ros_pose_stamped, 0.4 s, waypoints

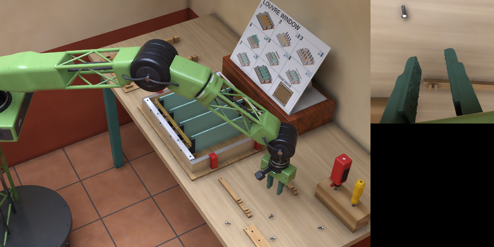R 1094 -290 65, 0 0 -100, -75 66 0, 30. Base. Camera 809 -1462 1493, -1 73 -69, 100 1 -1
pose: {position: {x: 1.0941, y: -0.2897, z: 0.0654}, orientation: {x: -0.409, y: 0.912, z: 0.002, w: 0.000}}
gripper: {position: 0.0303}
base: {forward: 0.0000, left: 0.0000, turn_left: 0.000}

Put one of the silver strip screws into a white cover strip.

pose: {position: {x: 1.0926, y: -0.3394, z: 0.0306}, orientation: {x: -0.330, y: 0.944, z: 0.000, w: 0.003}}
base: {forward: -0.0001, left: 0.0000, turn_left: 0.000}
